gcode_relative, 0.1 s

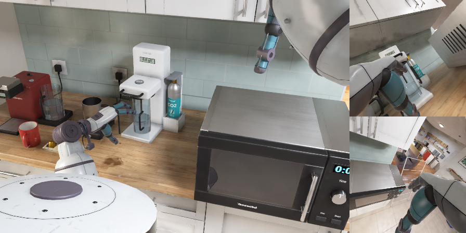R 599 61 623, 0 0 -100, 100 0 0, 119, tips 21 -14 152, 30 130 154, 6 130 155. L 513 749 122, 70 22 -68, -65 -21 -73, 119, tips 21 14 151, 30 -129 154, 6 -130 155. Camera 119 -321 822, 45 74 -50, 86 -50 2

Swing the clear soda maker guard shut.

T2 G91 G1 X1.3 Y0.5 Z-0.3
